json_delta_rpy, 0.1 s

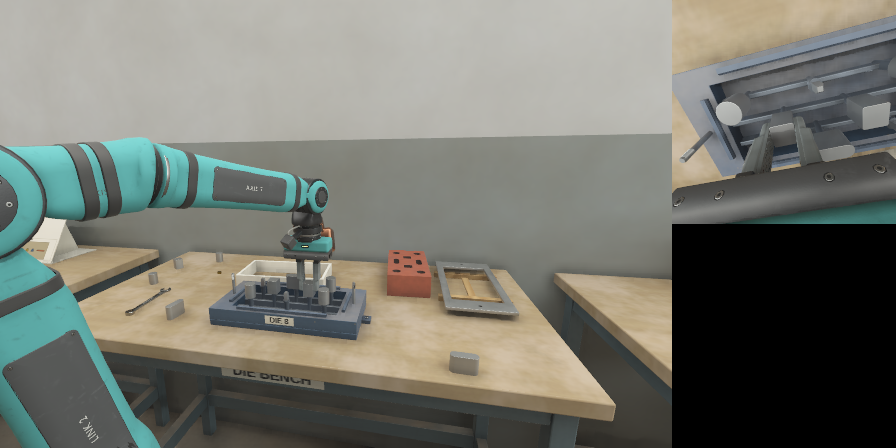R 455 -122 85, 0 0 -100, -6 100 0, 26. Camera -264 -402 408, 94 27 -21, 28 -96 -1

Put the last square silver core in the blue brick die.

{"arm": {"position": {"x": -0.1, "y": 0.9, "z": -1.2}, "grip": 0.32}}
